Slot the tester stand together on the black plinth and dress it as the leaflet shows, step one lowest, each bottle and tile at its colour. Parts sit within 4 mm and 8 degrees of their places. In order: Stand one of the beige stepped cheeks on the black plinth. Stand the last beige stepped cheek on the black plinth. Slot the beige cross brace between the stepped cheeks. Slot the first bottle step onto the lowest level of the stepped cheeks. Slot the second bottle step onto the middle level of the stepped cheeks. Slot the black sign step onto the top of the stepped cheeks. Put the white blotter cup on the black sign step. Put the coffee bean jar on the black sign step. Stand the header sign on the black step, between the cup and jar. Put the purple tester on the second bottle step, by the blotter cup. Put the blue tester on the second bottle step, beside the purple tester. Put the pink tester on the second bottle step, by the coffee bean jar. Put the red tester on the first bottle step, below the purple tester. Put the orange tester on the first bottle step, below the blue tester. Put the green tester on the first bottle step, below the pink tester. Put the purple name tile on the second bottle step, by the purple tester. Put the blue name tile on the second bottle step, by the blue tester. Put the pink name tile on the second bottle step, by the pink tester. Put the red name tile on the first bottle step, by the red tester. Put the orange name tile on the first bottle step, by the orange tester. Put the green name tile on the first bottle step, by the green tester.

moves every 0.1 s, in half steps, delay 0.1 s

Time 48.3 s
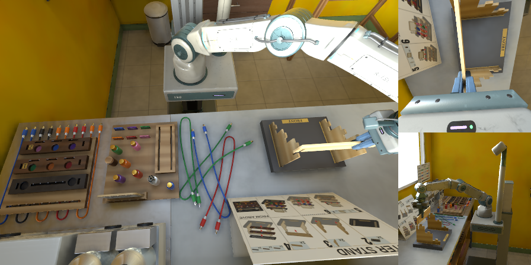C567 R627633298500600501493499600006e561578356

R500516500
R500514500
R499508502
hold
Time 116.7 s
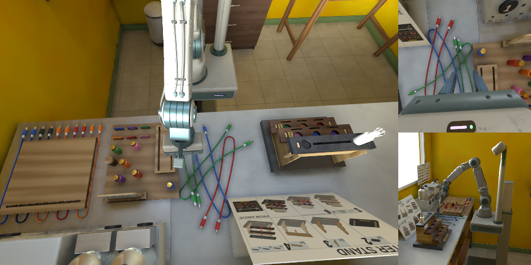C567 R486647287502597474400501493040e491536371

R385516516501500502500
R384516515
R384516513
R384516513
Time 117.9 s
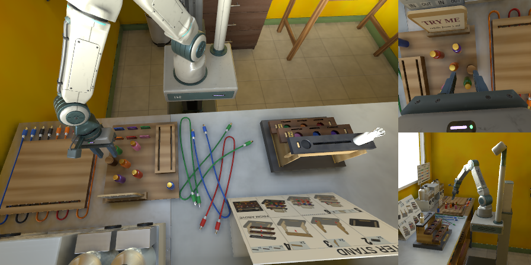C567 R418658295502597474400500493040e461546362

R494522498
R498508499
hold
hold
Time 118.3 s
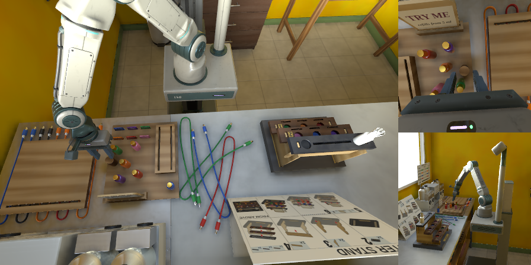C567 R416662295502597474400500493040e459547360

hold
hold
R501510498
R502520494
R502530492
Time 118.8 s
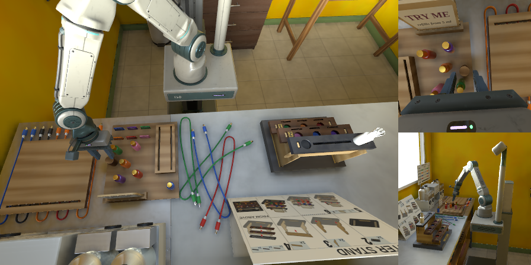C567 R416664295502597474400500493040e459548359

R502534492
R501532496
R499524498
R500514500
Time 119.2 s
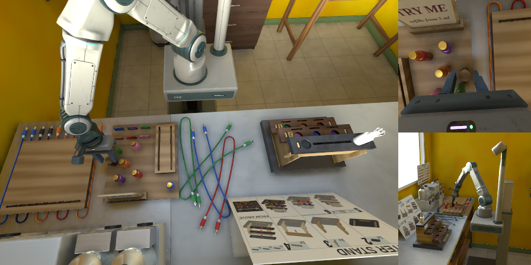C567 R416670293502597474400500493040e456551356

hold
hold
R500498500500500500460
hold
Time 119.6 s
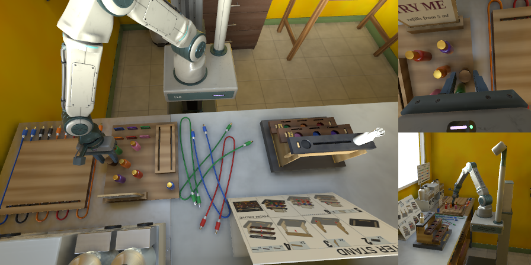C567 R417671293502597474400500493029e456551356

hold
hold
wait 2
R501482498
R504460495
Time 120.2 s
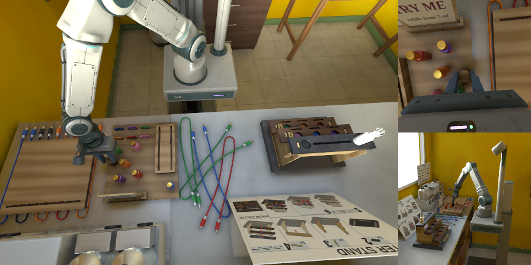C567 R417669293502597474400500493027e456551356

R513436483
R525422472
R539412459
R552412456
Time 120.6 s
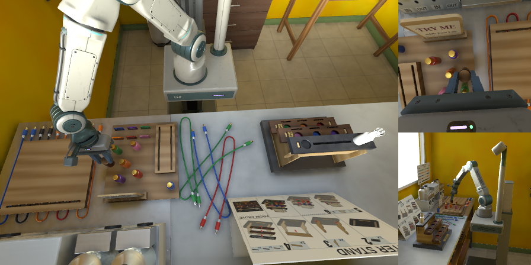C567 R421654288502597474400500493027e464546360

R573426460
R592444468
R606464478
R613478484
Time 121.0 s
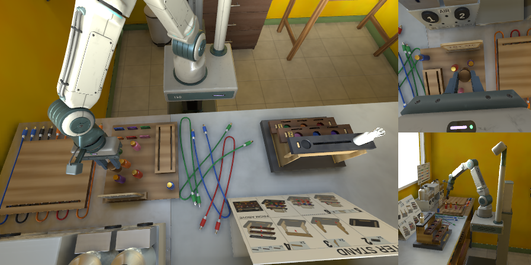C567 R439642281501597474400500493027e475541363

R615486489
R615488491
R615488491
R615488489
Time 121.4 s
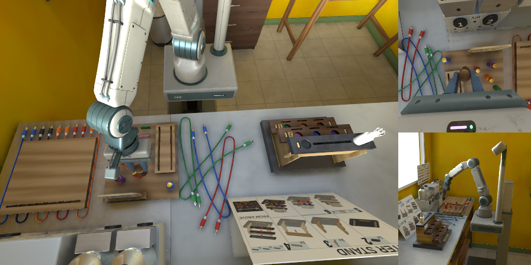C567 R463639279501597475400500493027e485538367

R615486489
R617486491499500498500
R616486495
R615486499
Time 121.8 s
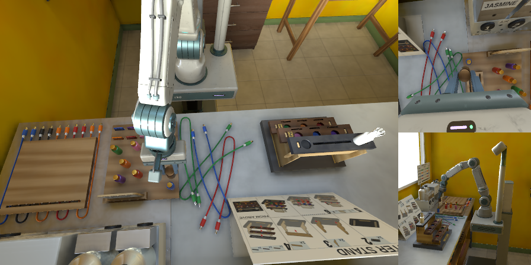C567 R487636277502597474400500493027e492537369

R615486505
R615484512
R615482520
R614482524
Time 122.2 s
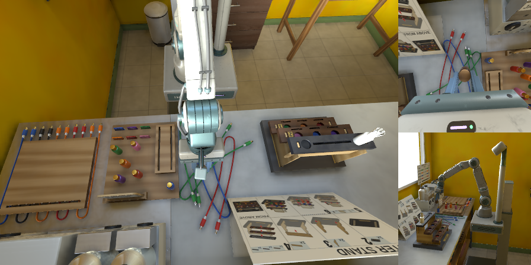C567 R511633279502597474400500493027e498536372

R613482528
R611482527
R610482529
R612482530
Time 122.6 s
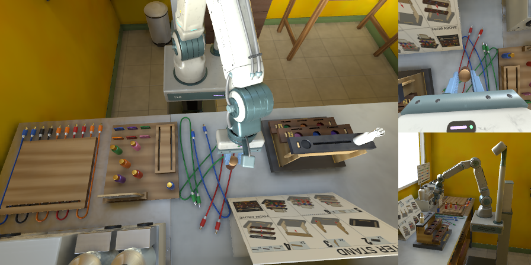C567 R535629285502597474400500493027e504536375

R612482530
R612482530
R610482529
R610482529
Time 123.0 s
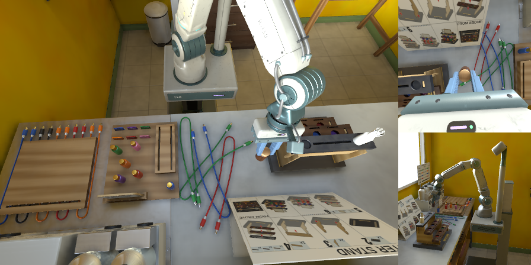C567 R558626291501597474400500493027e511537374

R612482530e547514495
R610482529
R604482527
R591486524
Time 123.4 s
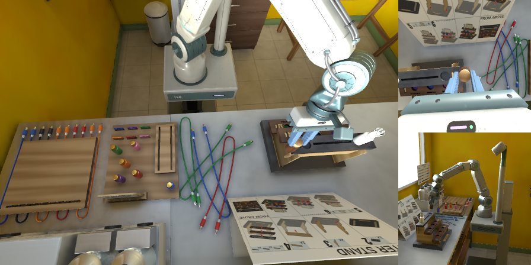C567 R581622297501597474400500493027e520540372

R570496518
R551508512
R527518508
R510524503
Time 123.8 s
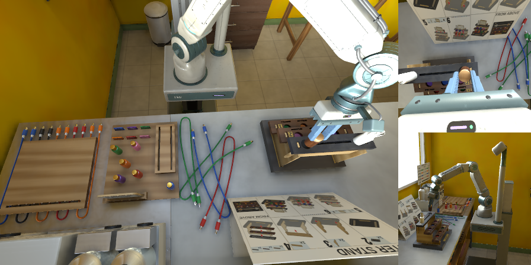C567 R592623300501597474400500493027e527543371

R502514501
R500506500
hold
hold
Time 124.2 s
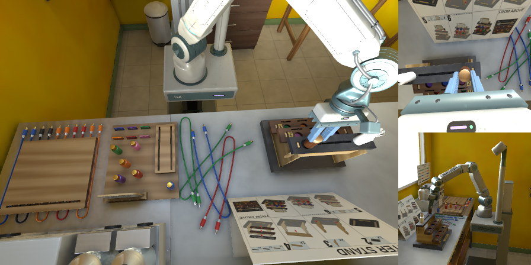C567 R592625300502597474400500493027e527543370

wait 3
R499502502502500499500
R499504502506500500500
R499506502509500498500
R500506500507500498500
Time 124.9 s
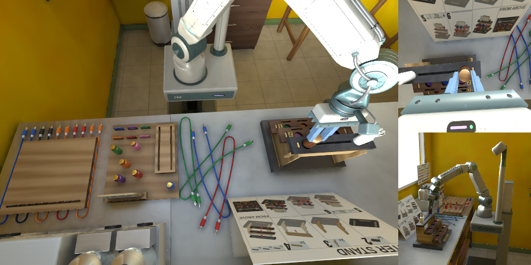C567 R592626301502598478400501493027e527544369

R500510500
R500514500
R500518500
R500516500
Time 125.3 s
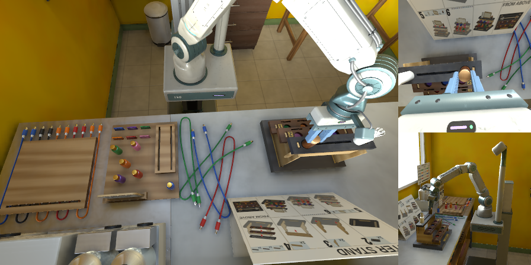C567 R592629300503598479400502493027e527544368

R499510502
hold
hold
R500504500502500501513
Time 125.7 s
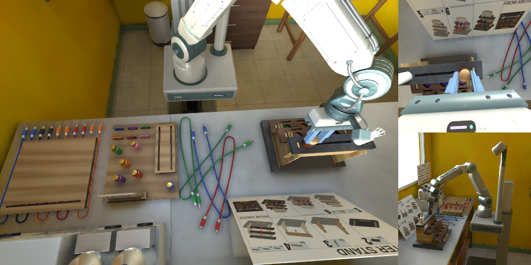C567 R592630301503598479400502493027e528544368

hold
hold
hold
hold
hold
